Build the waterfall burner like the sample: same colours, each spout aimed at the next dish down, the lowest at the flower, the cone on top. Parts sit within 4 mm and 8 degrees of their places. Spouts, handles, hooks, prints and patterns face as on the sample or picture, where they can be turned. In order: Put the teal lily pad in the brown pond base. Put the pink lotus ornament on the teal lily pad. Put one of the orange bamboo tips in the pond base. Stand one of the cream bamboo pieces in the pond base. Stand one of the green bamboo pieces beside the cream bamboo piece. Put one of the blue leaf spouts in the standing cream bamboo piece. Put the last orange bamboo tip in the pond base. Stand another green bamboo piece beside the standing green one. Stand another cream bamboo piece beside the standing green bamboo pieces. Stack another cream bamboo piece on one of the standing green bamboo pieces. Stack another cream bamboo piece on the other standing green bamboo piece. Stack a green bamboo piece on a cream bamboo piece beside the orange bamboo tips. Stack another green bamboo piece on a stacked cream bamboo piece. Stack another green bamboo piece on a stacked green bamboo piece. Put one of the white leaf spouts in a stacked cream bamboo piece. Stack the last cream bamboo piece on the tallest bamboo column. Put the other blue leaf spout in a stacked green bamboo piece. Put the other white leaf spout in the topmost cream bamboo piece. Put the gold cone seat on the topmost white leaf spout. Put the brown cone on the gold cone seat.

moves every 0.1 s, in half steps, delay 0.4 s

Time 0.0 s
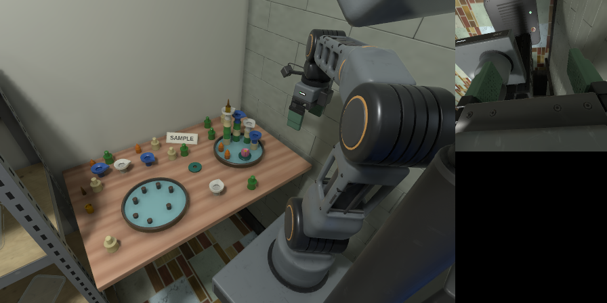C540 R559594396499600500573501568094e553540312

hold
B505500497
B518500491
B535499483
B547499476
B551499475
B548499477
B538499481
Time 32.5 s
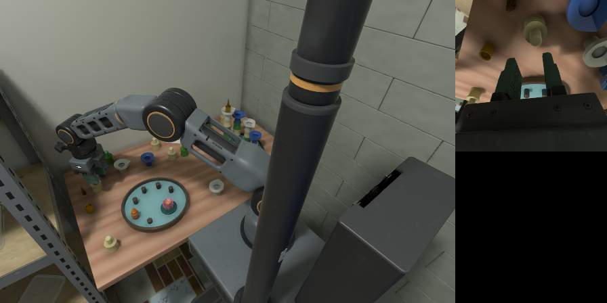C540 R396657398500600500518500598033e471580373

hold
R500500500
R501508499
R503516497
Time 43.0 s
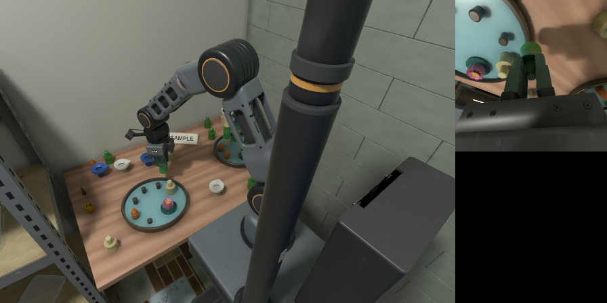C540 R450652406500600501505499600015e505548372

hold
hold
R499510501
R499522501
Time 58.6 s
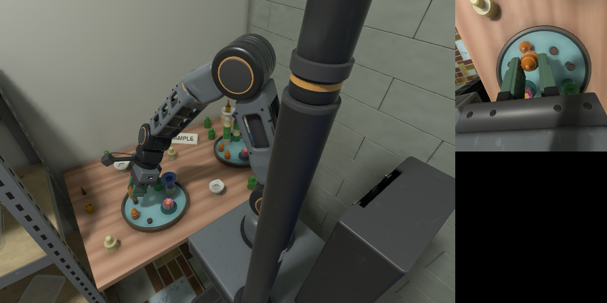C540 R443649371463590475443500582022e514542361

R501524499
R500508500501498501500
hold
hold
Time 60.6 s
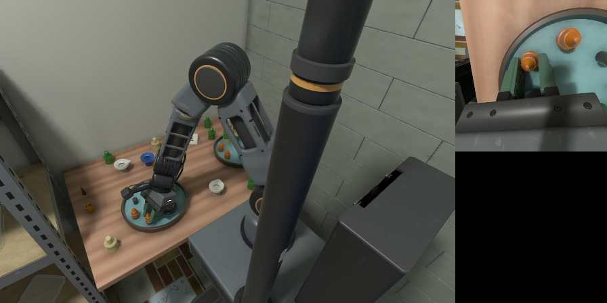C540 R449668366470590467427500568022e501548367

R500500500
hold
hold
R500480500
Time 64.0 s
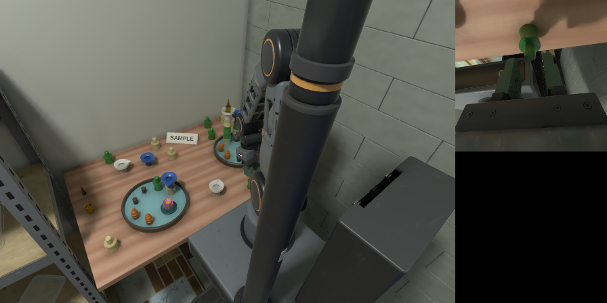C540 R531657406515597481580500561033e534540368

R500530497
R500538500500500500477
R500530500
R500514500
hold
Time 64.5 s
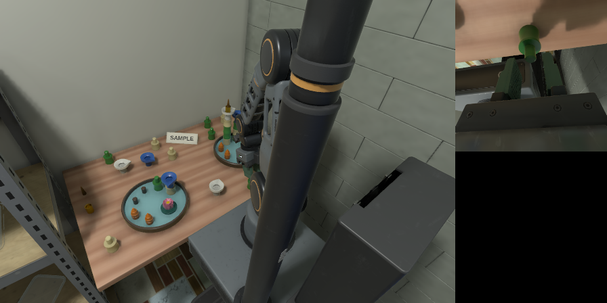C540 R531660406515597480580500560033e533541371

hold
hold
R500500500
hold
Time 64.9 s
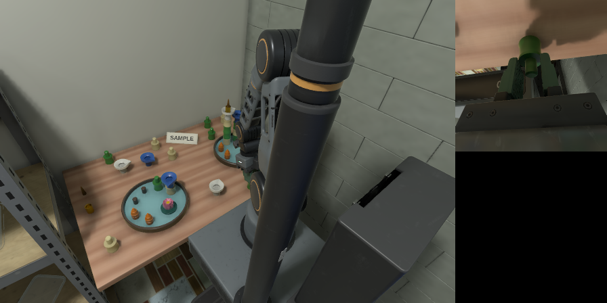C540 R531665406515597480580500561018e532542376

R500500500500500500490
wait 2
R494480500
R483460498
R454448494
R427448492
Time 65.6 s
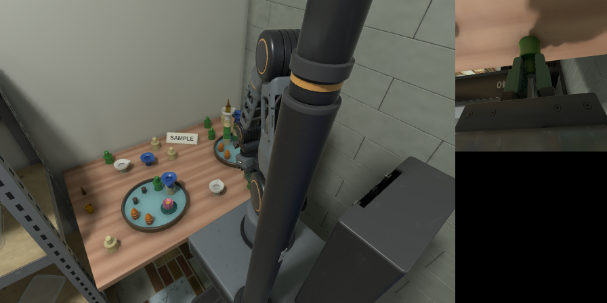C540 R531665406515597480580500561015e532542376

R406454492
R397462489
R393466488
R393468488
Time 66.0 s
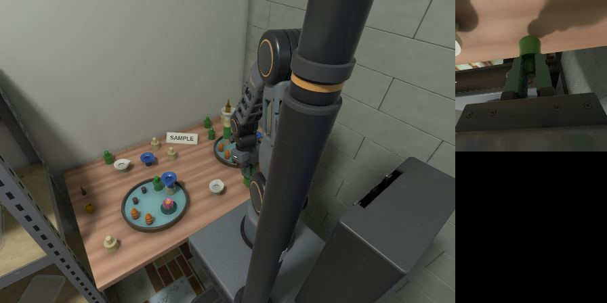C540 R523656405515597481580500561015e532539366

R396468488
R394468490
R394468490
R394470490
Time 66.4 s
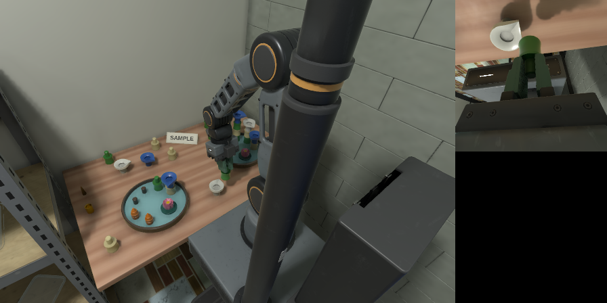C540 R502648402515597481579499561015e528539364

R394468490500500503500
R393468488
R396468488
R394470490
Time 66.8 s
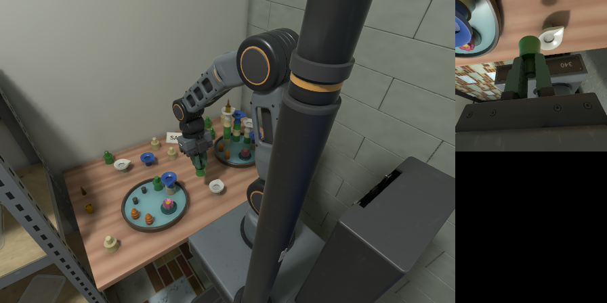C540 R480641400515597481579499561015e522541365

R393478488
R394490490
R409516492
R429542493
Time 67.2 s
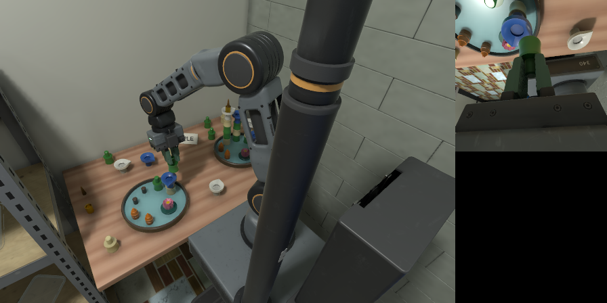C540 R458635397515597481579500561015e512544367

R457568497
R480580498
R496572502
R500550500
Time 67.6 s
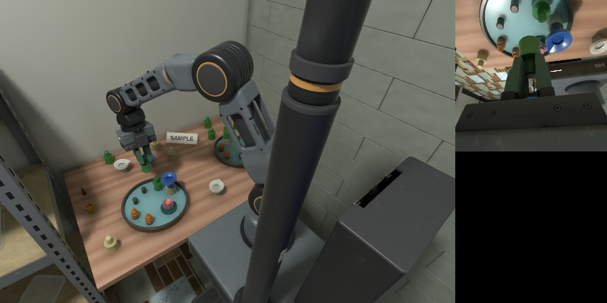C540 R440637395515597481579500561015e499550370

R501524501
hold
R501500501
R500500500
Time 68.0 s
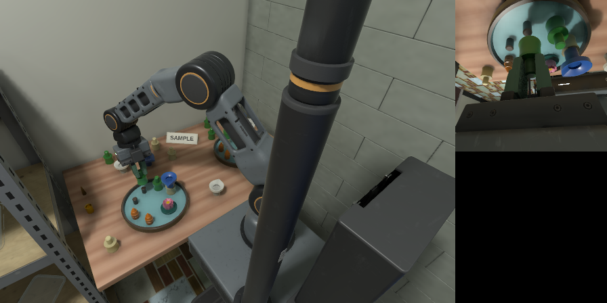C540 R437651395515597481579500561015e493556373

R499502499
R497508497
R496514496
R497518497
R499520499
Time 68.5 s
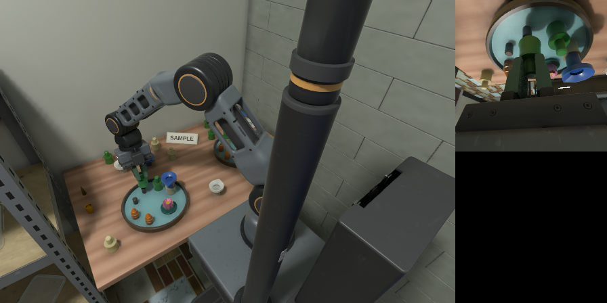C540 R437652395514597481579500561015e492556373

R500520500
R500522500
R500522500
R500520500
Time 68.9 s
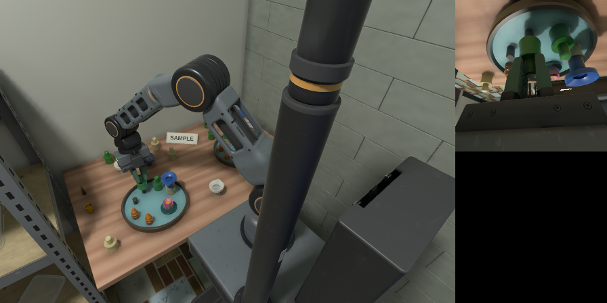C540 R436655394515597481579500561015e491557374

R500516500
R500512500
hold
hold
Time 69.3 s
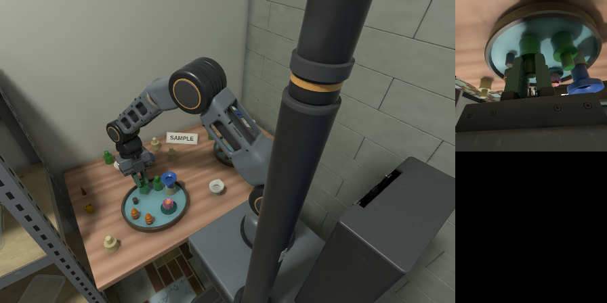C540 R436660394515597481579500561015e489559375

R500502500500500500511
R500498500
hold
hold
hold
